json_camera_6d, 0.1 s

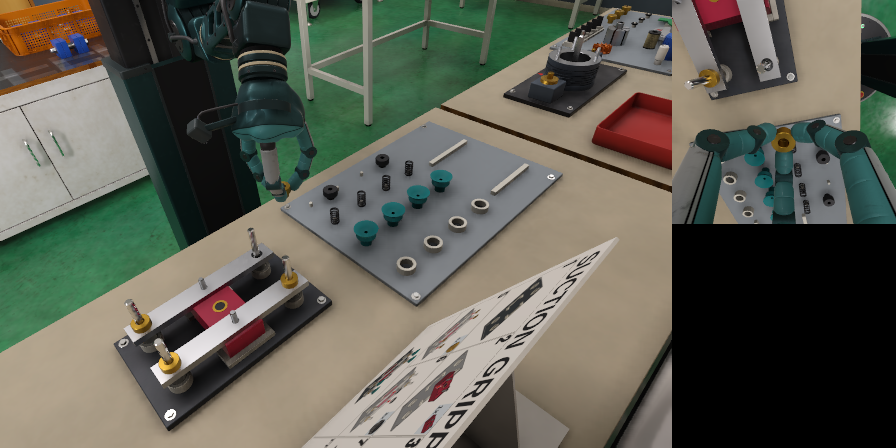R -79 -56 627, 6 75 66, -1 -66 75, 18, tips 0 -17 151, 15 8 151, -15 9 152. Base. Camera 1350, -6 -75 -66
{"arm": {"position": [-0.079, -0.056, 0.627], "rotation": [-0.998, 0.055, 0.032, -0.012, -0.660, 0.751], "gripper": 0.018, "thumb": [0.000, -0.017, 0.151], "index": [0.015, 0.008, 0.151], "middle": [-0.015, 0.009, 0.152]}, "base": [0.000, 0.000, 0.000]}

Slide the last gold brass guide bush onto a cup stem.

{"arm": {"position": [-0.107, -0.037, 0.600], "rotation": [-0.999, 0.043, 0.033, -0.003, -0.658, 0.753], "gripper": 0.003, "thumb": [0.000, -0.009, 0.148], "index": [0.004, 0.002, 0.145], "middle": [-0.003, 0.002, 0.145]}, "base": [0.000, 0.000, 0.000]}
